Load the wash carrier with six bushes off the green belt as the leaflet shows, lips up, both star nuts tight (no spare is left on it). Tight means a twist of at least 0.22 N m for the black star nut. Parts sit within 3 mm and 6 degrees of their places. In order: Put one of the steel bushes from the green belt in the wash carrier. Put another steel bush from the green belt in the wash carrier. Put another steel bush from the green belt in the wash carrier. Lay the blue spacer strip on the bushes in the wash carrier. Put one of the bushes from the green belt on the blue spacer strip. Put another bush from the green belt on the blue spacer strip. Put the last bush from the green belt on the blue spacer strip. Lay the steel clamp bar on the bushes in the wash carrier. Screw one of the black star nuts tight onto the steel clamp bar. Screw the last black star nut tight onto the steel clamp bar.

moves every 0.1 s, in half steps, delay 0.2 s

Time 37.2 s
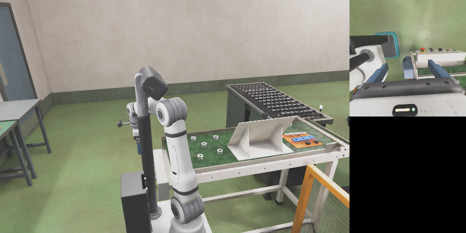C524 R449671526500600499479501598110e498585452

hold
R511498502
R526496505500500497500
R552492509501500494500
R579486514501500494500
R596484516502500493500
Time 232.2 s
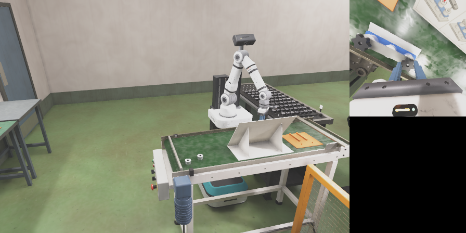C524 R672711678499600501440500420033e635586731

R500500500500390500500
R498498501500390500500
R500500500501390502500
R500500500501390502500
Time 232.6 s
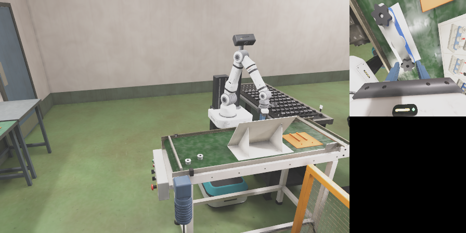C524 R672711678499600500507500400045e635586731

R500500500500390500500
R500500500500390500500
R500500500498390501500
R500500500498390501500
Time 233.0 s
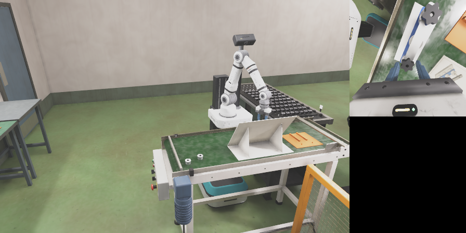C524 R672711678499600500578500438045e635586731

R500498500501390502500
R500498500501390502500
R500500500500390500500
R498500501500388500500
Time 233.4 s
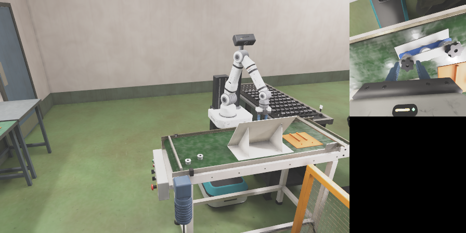C524 R672711678500600499599501516045e635586732

R500500500498388501500
R500500500500390503500
R500500500501390502500
R500500500500390500500
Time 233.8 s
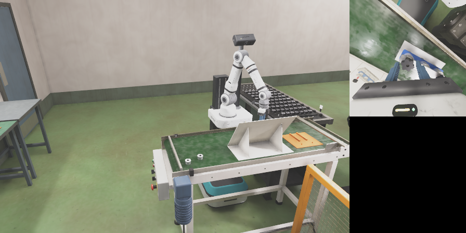C524 R672711678500600499554500584045e635586732

R500500500500390500500
R500500500498390501500
R500500500498390501500
R500498500501390502500
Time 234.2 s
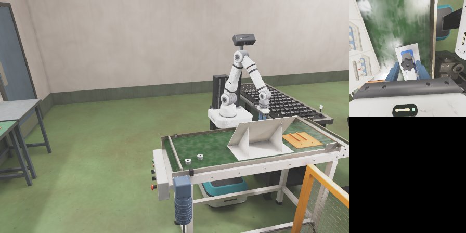C524 R672711678500600500473500596045e635586731

R500498500501390502500
R500500500500402500485
R498500501500460500500
R498500501500526500500
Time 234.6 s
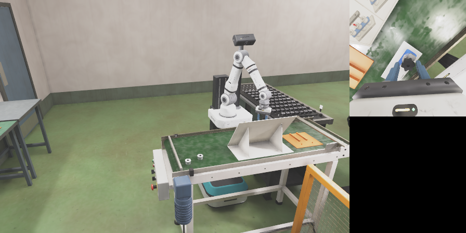C524 R673711678500600500411499545045e635586731

R500500500499574498500
R502500499499600498500
R502500499500610500492
R502500499500612500500
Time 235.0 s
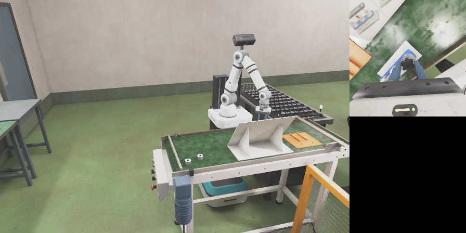C524 R672711678500600500414500551035e635586731

R502500499499610498500
R502500499499610498500
R502500499499610498500
R502500499499610498500
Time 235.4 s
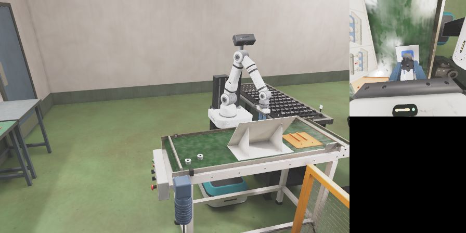C524 R672711678500600500480500598033e635586731

R502500499499612498500
R502500499499612498500
R502500499499610498500
R502500499499610498500
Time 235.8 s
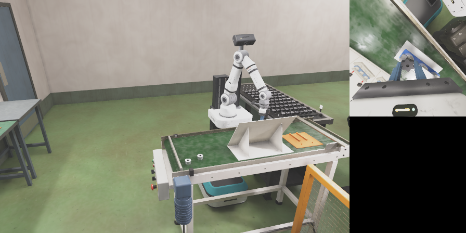C524 R672711678499600500559500581033e635586731

R502500499499610498500
R502500499499610498500
R502500499499610498500
R502500499499610498500
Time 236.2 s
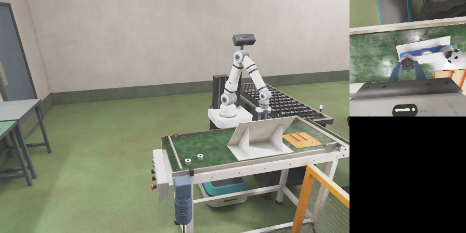C524 R672711678499600500599501510033e635586731

R502500499499612498500
R502500499499612498500
R502500499499610498500
R502500499497610500500
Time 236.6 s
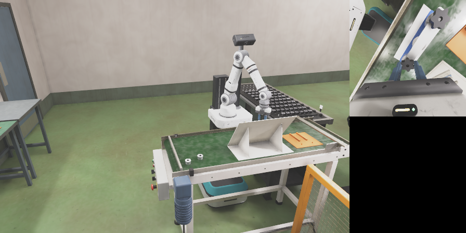C524 R672711678499600500574501433033e635586731

R502500499497610500500
R502500499499610498500
R502500499499612498500
R502500499499604498500
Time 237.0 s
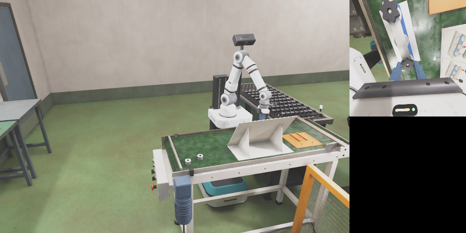C524 R672711678499600501500501400033e635586731

R502500499497564500500
R502500499497522500500
hold
hold
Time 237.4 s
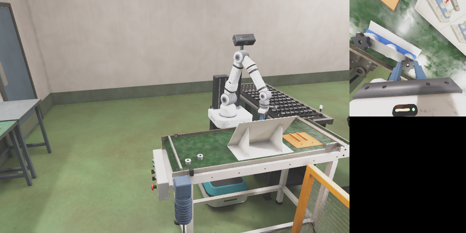C524 R672711678499600501437500423033e635586731

R502500499497476500514
R502500499497446500512
R502500499499418498500
R502500499500398500500
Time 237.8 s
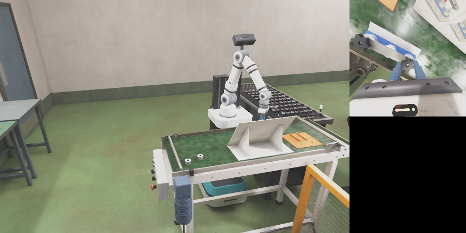C524 R672711678499600501440500420033e635586731

R498500501498390501500
R498500501498390501500
R500500500500390500500
R500500500500390500500
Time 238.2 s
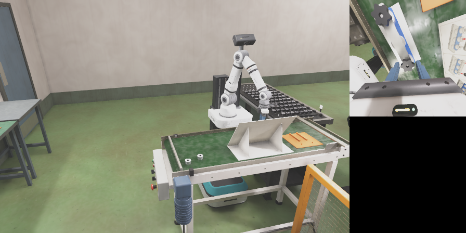C524 R672711678499600500507500400045e635586731

R500500500500390500500
R500498500500390503500
R500498500500390503500
R500500500500390500500
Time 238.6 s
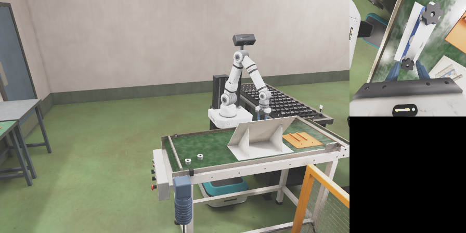C524 R672711678500600500579500438045e635586731

R500500500500390500500
R500500500501390502500
R500500500501390502500
R500500500500390500500
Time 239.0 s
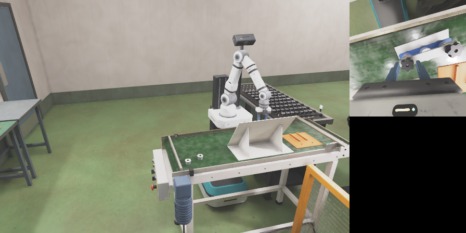C524 R672711678500600499599500517045e635586731

R500500500498388501500
R500500500498388501500
R500500500501390502500
R498500501501390502500
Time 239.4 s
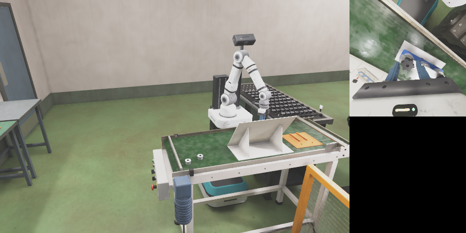C524 R672711678500600499554501584045e635586731

R500500500500390500500
R500498500500390500500
R500498500498390501500
R500500500498390501500
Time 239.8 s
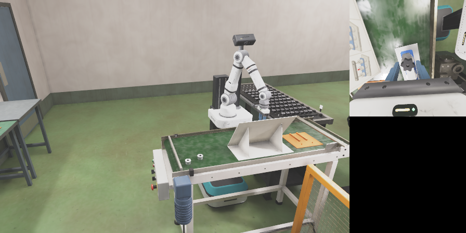C524 R672711678500600500473500596045e635586731

R500500500500390500500
R500500500500398500500
R500500500500436500500
R500500500500476500500
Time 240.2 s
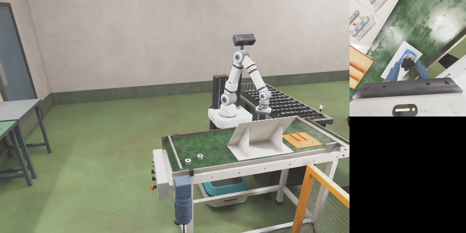C524 R672711678500600500411500545045e635586731

hold
R500500500500502500475
hold
hold
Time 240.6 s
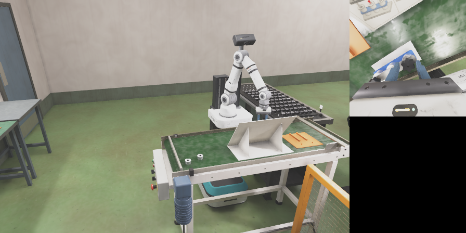C524 R672711678500600500401500517045e635586731

hold
hold
hold
R502500499500506500500
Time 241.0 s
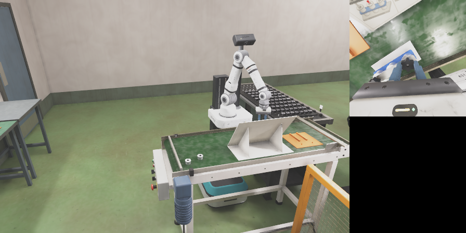C524 R672711678500600500402500518032e635586731

R502500499500542500500
R502500499500580500500
R502500499500598500500
R502500499500602500500
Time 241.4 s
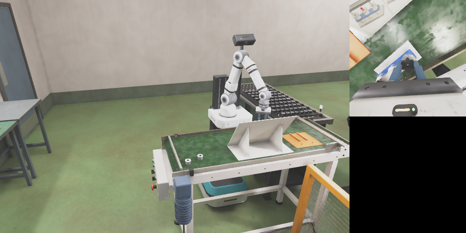C524 R672711678500600500408500538032e635586731

R502500499499602498500
R502500499499602498500
R502500499499602498500
R502500499499602498500
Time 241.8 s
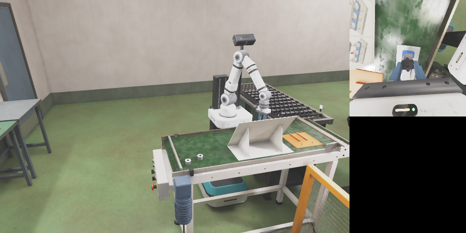C524 R672711678499600500451500587032e635586731

R502500499499602498500
R502500499499602498500
R502500499499600498500
R502500499499600498500
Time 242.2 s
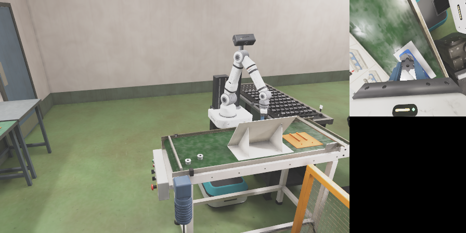C524 R672712678499600500535500594032e635586731

R502500499499602498500
R502500499499602498500
R502500499497600500500
R502500499497600500500
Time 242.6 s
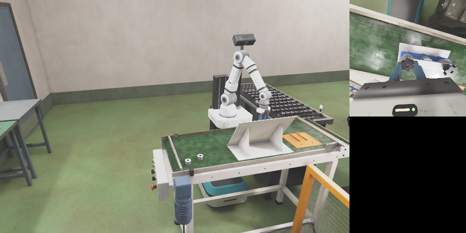C524 R672712678499600501590500544032e635586731

R502500499497602500500
R502500499497602500500
R502500499497600500500
R502500499499600498500
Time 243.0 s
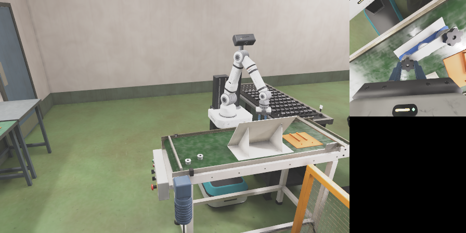C524 R672712678499600500595501469032e635586731

R502500499499602498500
R502500499499600498500
R502500499499582498500
R502500499499564498500
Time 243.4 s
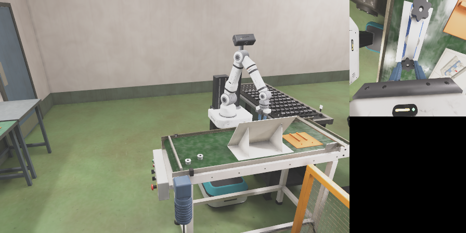C524 R672712678499600500548501412032e635586731

R502500499499548498500
R502500499499534498500
R502500499499518498500
hold
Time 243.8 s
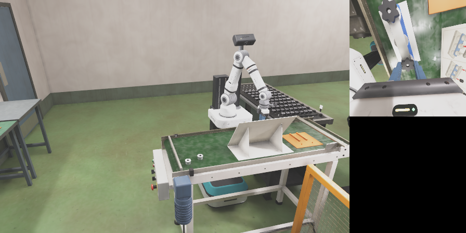C524 R672712678499600500507501400032e635586731

hold
R502500499499502498514
hold
hold
hold
